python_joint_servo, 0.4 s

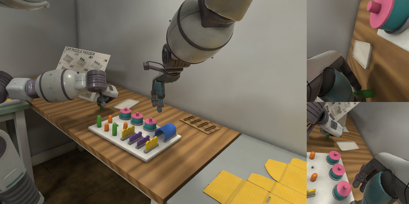R joints 68 98 -95 128 65 -23 6, 397 -423 155, 1 0 -100, 84 54 1, 31, tips 22 33 154, 34 83 155, 9 84 155. L joints 29 10 -66 104 -35 -97 24, 521 -57 45, 27 64 -72, -94 35 -4, 4, tips 23 -40 153, 24 -73 155, 9 -55 80. Torso joints 561. Base. Camera -370 -705 473, 87 35 -35, 40 -91 8
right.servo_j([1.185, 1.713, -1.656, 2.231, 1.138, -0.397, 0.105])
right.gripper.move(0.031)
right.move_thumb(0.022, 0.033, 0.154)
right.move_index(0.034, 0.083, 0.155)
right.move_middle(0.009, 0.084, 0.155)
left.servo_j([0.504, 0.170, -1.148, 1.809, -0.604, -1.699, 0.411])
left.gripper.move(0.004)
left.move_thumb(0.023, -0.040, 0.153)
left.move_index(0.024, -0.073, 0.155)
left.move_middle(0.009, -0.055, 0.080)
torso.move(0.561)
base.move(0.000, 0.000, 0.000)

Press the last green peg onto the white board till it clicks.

left.servo_j([0.504, 0.169, -1.147, 1.805, -0.603, -1.696, 0.412])
left.move_thumb(0.023, -0.039, 0.153)
left.move_index(0.024, -0.074, 0.155)
left.move_middle(0.009, -0.055, 0.081)
